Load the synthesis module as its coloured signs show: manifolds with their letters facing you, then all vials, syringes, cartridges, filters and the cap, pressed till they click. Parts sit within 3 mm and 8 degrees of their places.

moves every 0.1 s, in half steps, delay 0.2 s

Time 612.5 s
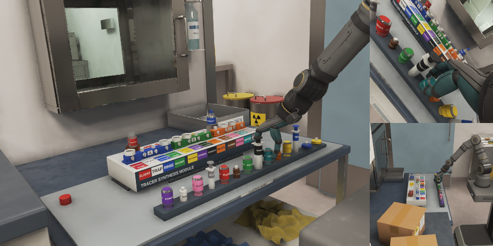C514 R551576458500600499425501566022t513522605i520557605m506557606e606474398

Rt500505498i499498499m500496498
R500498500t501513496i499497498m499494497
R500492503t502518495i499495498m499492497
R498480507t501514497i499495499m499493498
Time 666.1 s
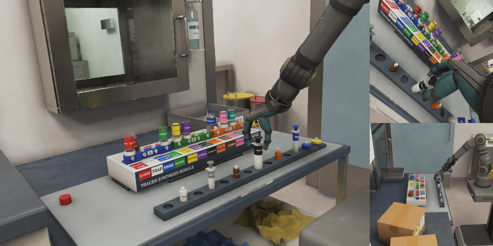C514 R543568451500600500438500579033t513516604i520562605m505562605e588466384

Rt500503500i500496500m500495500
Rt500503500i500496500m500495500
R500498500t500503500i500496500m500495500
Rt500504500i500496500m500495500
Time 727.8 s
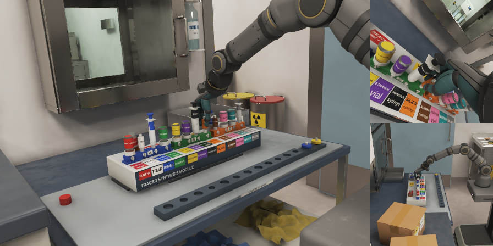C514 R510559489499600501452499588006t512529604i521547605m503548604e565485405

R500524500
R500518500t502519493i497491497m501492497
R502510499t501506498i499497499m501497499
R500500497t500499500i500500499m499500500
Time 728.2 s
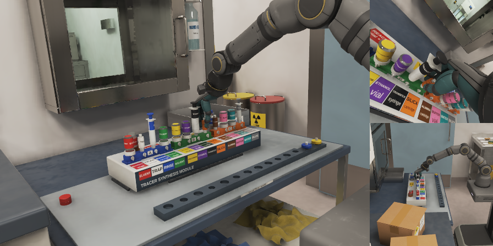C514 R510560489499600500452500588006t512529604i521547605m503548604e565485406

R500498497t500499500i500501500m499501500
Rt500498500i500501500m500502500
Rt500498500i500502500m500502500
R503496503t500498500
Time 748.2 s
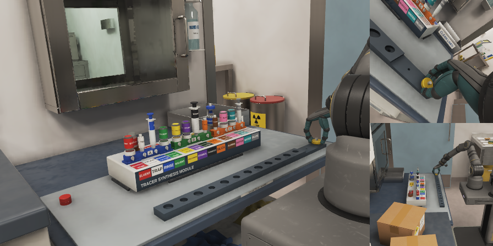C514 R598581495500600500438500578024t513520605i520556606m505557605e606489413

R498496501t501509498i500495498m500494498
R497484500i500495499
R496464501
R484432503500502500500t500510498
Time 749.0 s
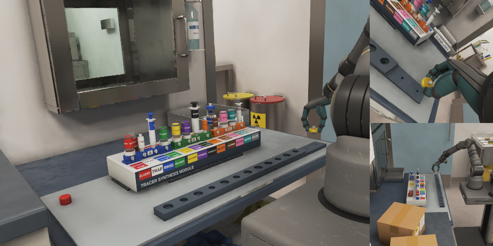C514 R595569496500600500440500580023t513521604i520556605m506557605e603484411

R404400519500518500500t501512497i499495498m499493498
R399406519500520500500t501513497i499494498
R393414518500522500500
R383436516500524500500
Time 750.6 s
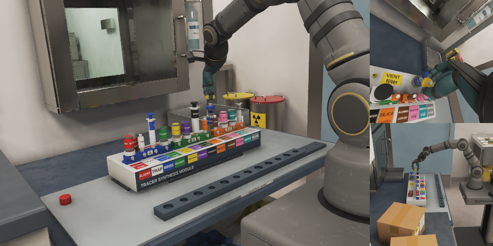C514 R513541499500600500493500600022t513521605i520556605m505557605e555473406

R404586468500520500500
R422578471500516500500
R444562476500512500500
R469542487
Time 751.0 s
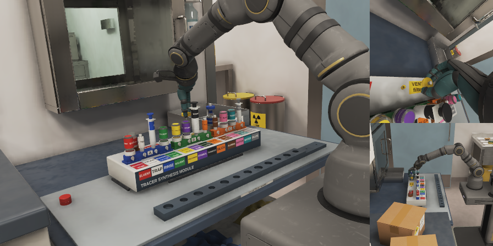C514 R495554494500600500507500600022t513521605i520556605m505557605e541480407

R486528493500504503500
R497518500
hold
R501504502500500500500
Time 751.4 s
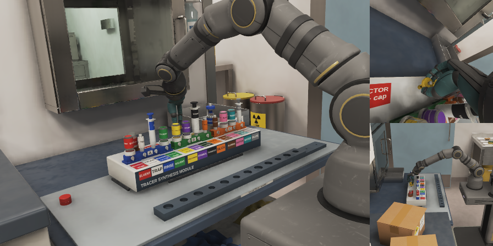C514 R489561491500600500511500599022t513521605i520556605m505557605e534486408

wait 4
R503500500
hold
hold
hold
R504504502
R504510502
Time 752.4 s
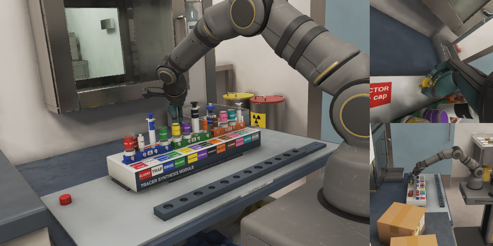C514 R489562492500600500512500599022t513521605i520556605m505557605e534486408

R505516503
R503516503
R501514502
R500510500
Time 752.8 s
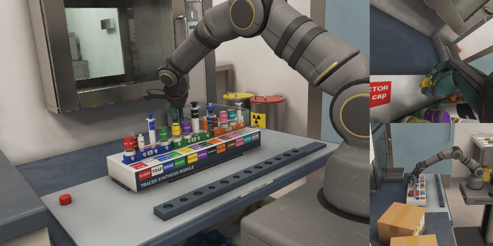C514 R490564492500600500512500599022t513521605i520556605m505557605e534486408

hold
hold
hold
Rt500510498i499496499m501496499
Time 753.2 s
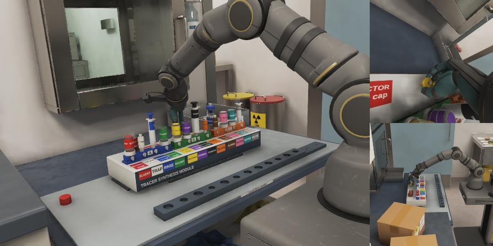C514 R490566492500600500512500599022t513521605i520556605m505556605e533487409

R503498500t500503500i500499500m500498500
Rt500499500i500501500m500501500
R503496500t500499500i500501500
R502484499t500498500i500502500m500502500
R502472499t500505499i500499500m500498499
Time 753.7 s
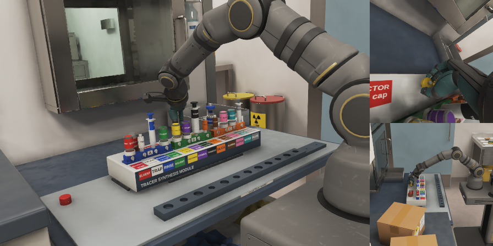C514 R490566492500600500512500599025t513520605i520557605m505557606e534487408

R502472499t500510498i499496499m500496498
Rt501514497i499494499m500494498
Rt501514496i499493498m500493498
Rt501513497
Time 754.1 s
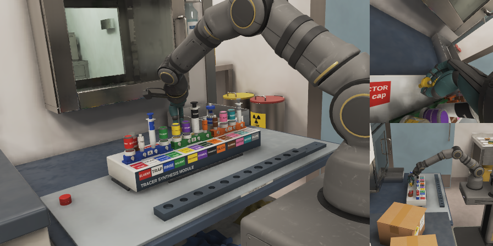C514 R490562492500600500512500599024t513521605i520558605m505557605e534486408

R500500500
R500502500
Ri499494499
R501502502
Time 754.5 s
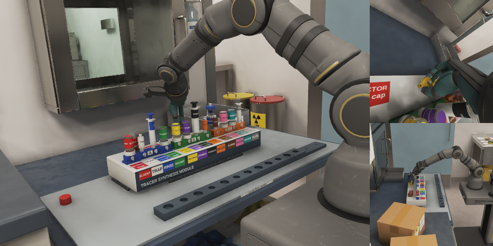C514 R490562491500600500512500599022t513522605i520557605m505557605e535485408

R501502502
R501504502
R500508500
R500512500
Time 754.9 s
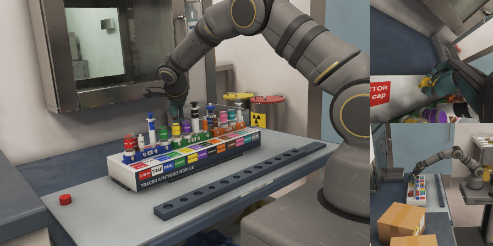C514 R490562492500600500512500599022t513522605i520557605m505557605e535485408

R500518500
R503522500e499508508
R503522500
R501520502
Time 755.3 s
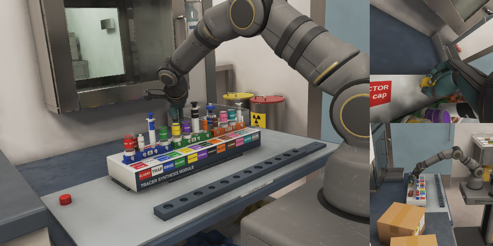C514 R490564491500600500512500599022t513522605i520557605m505557605e534486408

hold
R501516502499500498500
hold
hold
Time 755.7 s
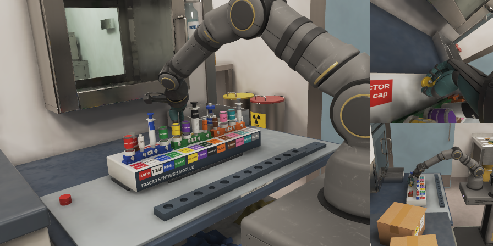C514 R490566492499600500512500599022t513522605i520557605m505556605e534487409

R500516500
R500518500
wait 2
R502508499t500506498i499497499m500497499
R502500499t500501500i500499500m500500501
R502498499t500499500i500501500m500501500
Rt500498500i500502500m500501500
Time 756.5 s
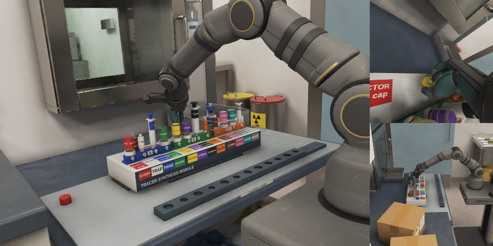C514 R490566492500600500512500599023t513521604i520557605m505557605e534487409

Rt500498500i500502500m500502500
R501498502t500497500i500503500m500503500
Rt500495500i500505500m500506500
hold
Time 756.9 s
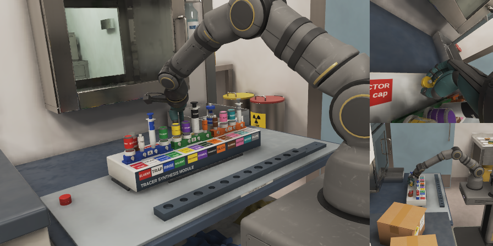C514 R490566491500600500512500599028t513519605i520560605m505559605e534487409

Ri500502500m500503500
R500500500
hold
R500498500t500501500i500499500m500499500
R500484500
R500470500t500503500i500497500m500498500
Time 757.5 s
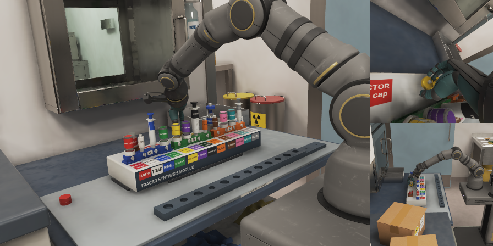C514 R490566491500600500512500599037t513515604i520564605m505564605e534487409

R500470500t500509500i500492500m500493500
R501480502t500512500i500488500m500489500
R501494502t500501500i500498500m500499500
Rt500505499i499497499m500498499
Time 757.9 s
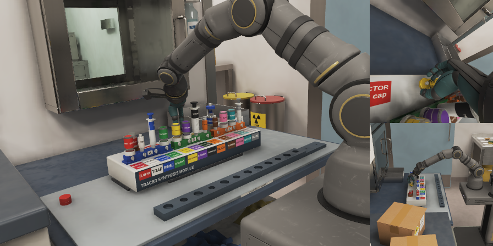C514 R490562491500600500512500599030t513518605i520560605m505561605e535486408

R501502502t500503500i500496500m500496500
Rm500496500
R501504502t500502500i500497500m500496500
Rt500503499i499498499m500499499
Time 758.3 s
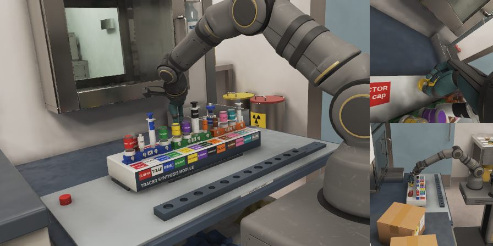C514 R490562491500600500512500599017t513525604i520554605m505555605e535486408

R500504500t500508498i499496499m500497499
Rt499500500i500500501m500501500
R500506500t500502499i500499500m500499500
R501512502t500497501i500502500m500500501
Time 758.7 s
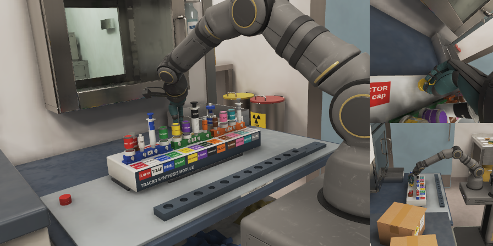C514 R490562492500600500512500599008t513530604i520549605m505552604e535486408

R501518502
R500522500
R500528500t500498501
R500534500t500497501i501503501m501500501
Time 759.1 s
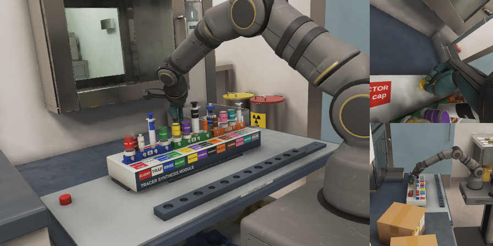C514 R490563492500600500512500599008t513530604i519549605m505551605e535486409

R500534500
Rt500497501
Ri501504502
Rt500496501i501505502
